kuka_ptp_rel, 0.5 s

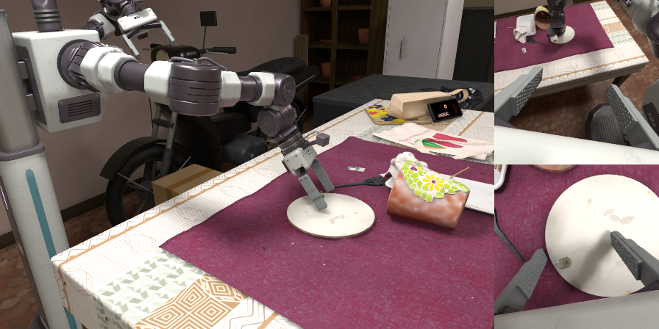R joints 49 87 -59 95 -70 -36 -24, 399 -675 31, 21 -52 -83, -89 -46 6, 104. L joints 103 22 -52 133 -61 13 -71, 301 -116 372, -7 -80 -59, -93 27 -26, 104. Torso joints 615. Camera -321 -1197 487, 61 69 -39, 73 -68 -5

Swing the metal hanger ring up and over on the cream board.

R: PTP_REL {A1 -1.38, A2 2.80, A3 -0.95, A4 2.77, A5 3.21, A6 1.44, A7 -4.06}
L: PTP_REL {A1 -0.07, A2 0.01, A3 -0.04, A4 -0.07, A5 -0.01, A6 -0.01, A7 -0.12}
